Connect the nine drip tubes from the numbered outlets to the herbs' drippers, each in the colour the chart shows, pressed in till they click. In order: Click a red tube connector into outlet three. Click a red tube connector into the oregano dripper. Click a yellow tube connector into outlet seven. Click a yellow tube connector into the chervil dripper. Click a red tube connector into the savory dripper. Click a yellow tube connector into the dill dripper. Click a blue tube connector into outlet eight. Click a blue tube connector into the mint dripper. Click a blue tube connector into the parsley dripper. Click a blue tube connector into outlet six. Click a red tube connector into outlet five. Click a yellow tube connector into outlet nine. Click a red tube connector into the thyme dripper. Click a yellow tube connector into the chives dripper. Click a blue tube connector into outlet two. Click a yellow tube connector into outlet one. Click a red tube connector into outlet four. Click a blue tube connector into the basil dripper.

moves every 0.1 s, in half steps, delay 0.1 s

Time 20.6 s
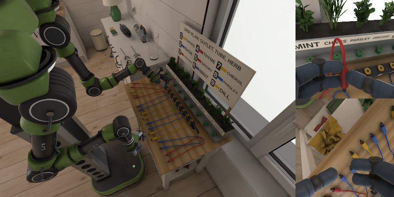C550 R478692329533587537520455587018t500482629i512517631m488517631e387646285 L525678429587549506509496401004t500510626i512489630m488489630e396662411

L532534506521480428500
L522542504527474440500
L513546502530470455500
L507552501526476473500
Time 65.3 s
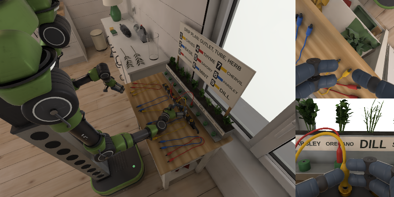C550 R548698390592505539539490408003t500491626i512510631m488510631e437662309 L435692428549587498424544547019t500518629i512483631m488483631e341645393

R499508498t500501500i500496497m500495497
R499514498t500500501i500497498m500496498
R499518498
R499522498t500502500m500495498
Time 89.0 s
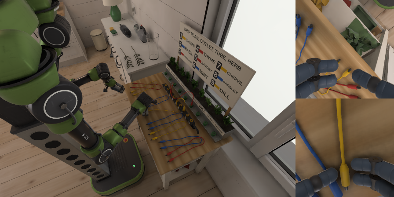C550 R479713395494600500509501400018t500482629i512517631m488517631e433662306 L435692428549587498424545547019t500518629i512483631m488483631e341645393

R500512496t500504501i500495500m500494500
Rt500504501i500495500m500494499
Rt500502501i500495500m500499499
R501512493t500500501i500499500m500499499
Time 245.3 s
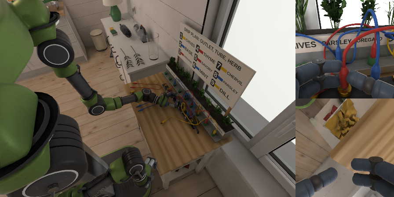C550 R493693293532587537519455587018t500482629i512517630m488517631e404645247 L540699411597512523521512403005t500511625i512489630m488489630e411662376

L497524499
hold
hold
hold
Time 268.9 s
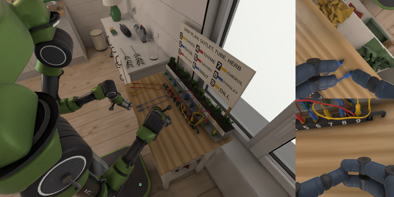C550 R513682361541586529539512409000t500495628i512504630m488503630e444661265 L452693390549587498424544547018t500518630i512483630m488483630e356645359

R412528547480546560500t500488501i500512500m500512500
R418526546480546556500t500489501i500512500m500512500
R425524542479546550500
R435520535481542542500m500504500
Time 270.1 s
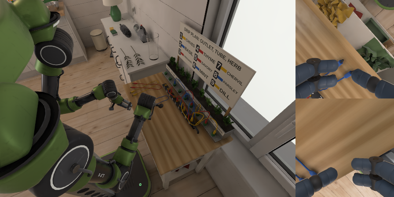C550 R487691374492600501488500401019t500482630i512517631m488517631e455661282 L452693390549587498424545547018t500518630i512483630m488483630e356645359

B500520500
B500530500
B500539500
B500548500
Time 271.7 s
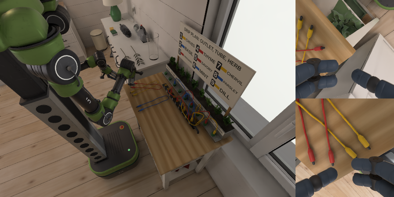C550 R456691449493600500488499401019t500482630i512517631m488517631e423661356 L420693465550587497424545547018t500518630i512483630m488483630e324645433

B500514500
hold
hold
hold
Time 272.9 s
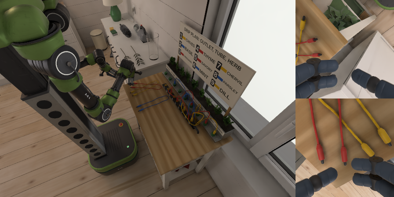C550 R453699456492600500489499401019t500482630i512517631m488517631e420661362 L418693471549587498424545547018t500518630i512483630m488483630e322645439

R497550499
R499542498
R499532498
R500524500
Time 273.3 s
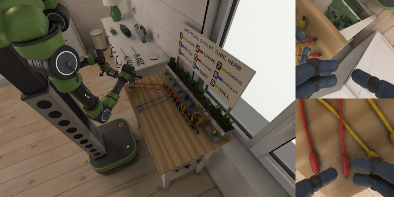C550 R453710456493600500489499401019t500482630i512517631m488517631e420661361 L418693471549587498424545547018t500518630i512483630m488483630e322645440

R499516503
R499508507
R500504509
R501504511
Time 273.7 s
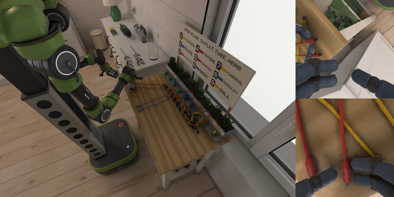C550 R453712457493600500489500401019t500482630i512517631m488517631e420661361 L418693471549587498424545547018t500518630i512483630m488483630e322645440

R501508511
R501510511
R499510507
R499508503
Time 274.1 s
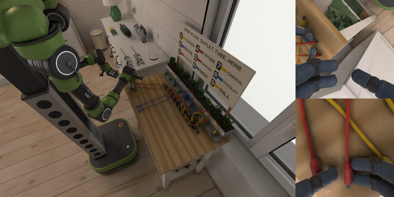C550 R454713459493600500489500401017t500483628i512517630m488517631e421661363 L418693471549587498424545547018t500518630i512483630m488483630e322645440

hold
Rt500503502i500496501m500495500
hold
Rt500503502i500496501m500495500
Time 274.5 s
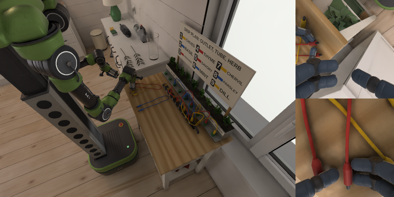C550 R454713460494600501489500401015t500485628i512516630m488516631e421661363 L418693471549587498424545547018t500518630i512483630m488483630e322645439

Rt500504501i500495500m500495500
Rt500499501i500498500m500495500
Rt500502499i500498499m500497498
Rt500509494i500493496m500493495
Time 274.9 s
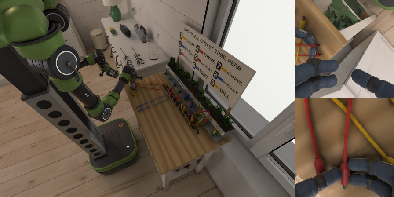C550 R454713460494600501489500401008t500487629i512512631m488511631e421661363 L418693471549587498424545547018t500518630i512483630m488483630e322645440

Rt500516489i500489493m500489492
Rt500516489i500488493m500488492
Ri500488494
Rt500514491
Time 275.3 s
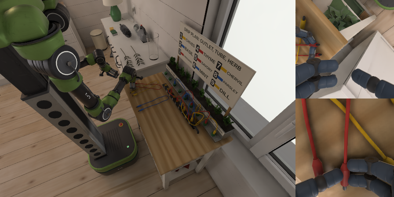C550 R454713460494600501489500401004t500490626i512511629m488510629e421661363 L418693471549587498424545547018t500518630i512483630m488483630e322645440

hold
R499500498
R499492498
R499482498
R501472497
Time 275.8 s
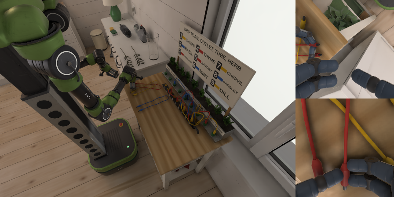C550 R454713460493600500489500401004t500490626i512511629m488510629e421661363 L418693471549587498424545547018t500518630i512483630m488483630e322645439

R501464497
R499460498
R500464500
hold
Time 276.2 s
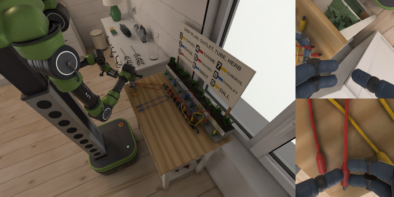C550 R454708459493600501489500401004t500490626i512511629m488510629e421661363 L418693471549587498424545547018t500518630i512483630m488483630e322645439

R499490498
hold
R499498498
hold
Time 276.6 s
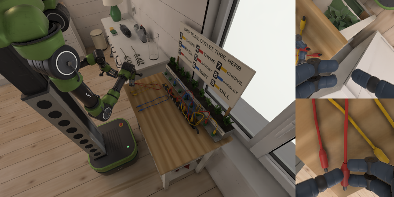C550 R454705460493600500489500401004t500490626i512511629m488510629e421661363 L418693471549587498424545547018t500518630i512483630m488483630e322645439

R500494500502498499500
R499468498506490494500
R501434497510480485500
R508400498518466475500
R524382499522456465500
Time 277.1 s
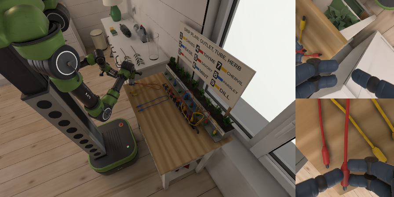C550 R454699460498600504496504400004t500490626i512511629m488510629e420661362 L418693471549587498424545547018t500518630i512483630m488483630e322645439

R559392505520456460500
R596414510515460460500
R624444516505464463500
R639464519499464464500
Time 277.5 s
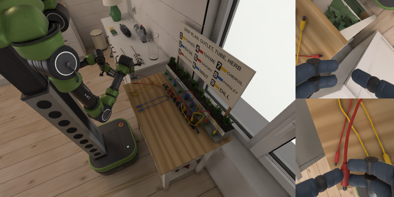C550 R462683461516597516520513403004t500490626i512511629m488510629e421661363 L418693471549587498424545547018t500518630i512483630m488483630e322645439

R645478521496464466500
R646482520497464468500
R648482519496464471500
R644482516498464471500
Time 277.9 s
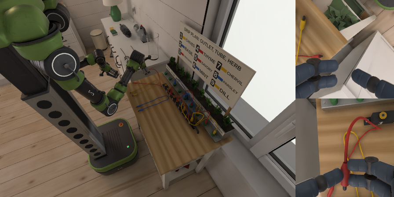C550 R487678464531593520542506410004t500490626i512511629m488510629e430659372 L418693471549587498424545547018t500518630i512483630m488483630e322645440

R635484515506468468500
R620490513516472462500
R600496510530482450500
R586504509541490440500
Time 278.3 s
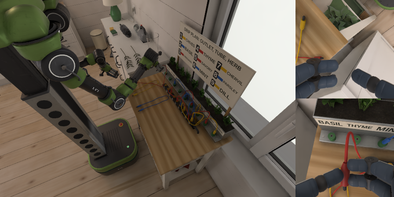C550 R511675468542586529560498420004t500490626i512511629m488510629e441655378 L418693471549587498424545547018t500518630i512483630m488483630e322645440

R579522508543500432500
R573536509540504427500
R553544506540502434500
R530544500542494442500
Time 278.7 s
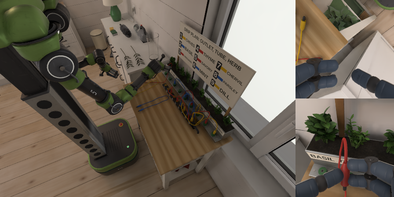C550 R526677471567557548561494421004t500490626i512511629m488510629e437657372 L418693471549587498424545547018t500518630i512483630m488483630e322645439

R514542497541494449500
R506540494536500452500
R504540495528510455500
R503544496518512466500
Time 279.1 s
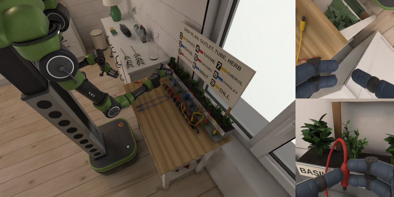C550 R531684472578521559561493421004t500490626i512511629m488510629e434659368 L418693471549587498424544547018t500518630i512483630m488483630e322645439

R503546501508512477500
R503534501502508487500
hold
R499504498
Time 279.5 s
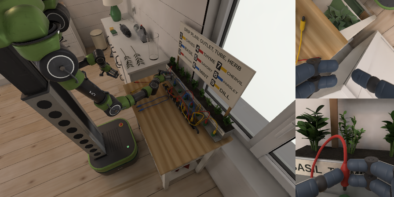C550 R532691472584503555555490417004t500490626i512511629m488510629e435658371 L418693471549587498424544547018t500518630i512483630m488483630e322645440

hold
hold
hold
hold
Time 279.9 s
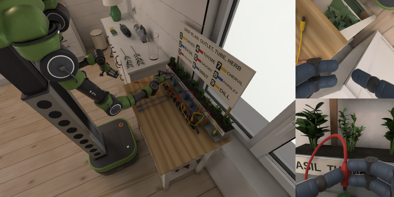C550 R532692471584503554554489416004t500490626i512511629m488510629e436658371 L418693471549587498424545547018t500518630i512483630m488483630e322645440

hold
hold
hold
hold
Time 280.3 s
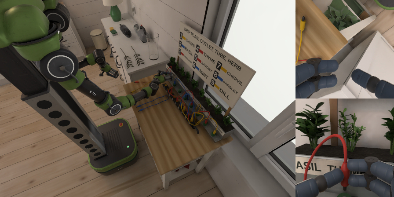C550 R532692471584503554554489417004t500490626i512511629m488510629e436658371 L418693471549587498424545547018t500518630i512483630m488483630e322645439

hold
hold
hold
hold
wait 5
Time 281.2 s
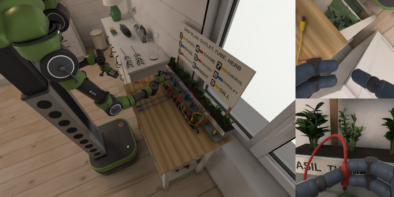C550 R532692471584503554554489417004t500490626i512511630m488510629e436658371 L418693471549587498424545547018t500518630i512483630m488483630e322645439

hold
hold
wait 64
R494508497501500497500
R491516496503500496500
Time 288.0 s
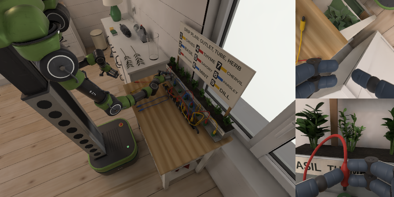C550 R532692471584503554554489417004t500490626i512512630m488510629e436658371 L418693471549587498424545547018t500518630i512483630m488483630e322645439

R491518496
R496514497501500497500
R500510500
R503508501
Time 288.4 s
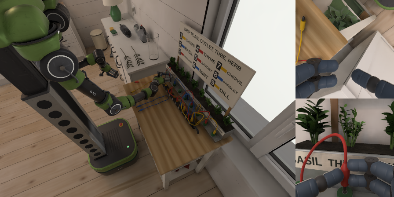C550 R531694471584501554554489416004t500490626i512512630m488510629e436658372 L418693471549587498424545547018t500518630i512483630m488483630e322645440

R503508501
R503508501
R500508500
R499510498
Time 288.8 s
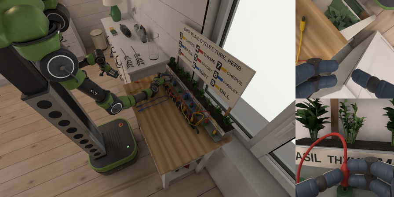C550 R531696471584501554554489416004t500490626i512512630m488510629e437657373 L418693471549587498424545547018t500518630i512483630m488483630e322645440

hold
hold
hold
R499508498
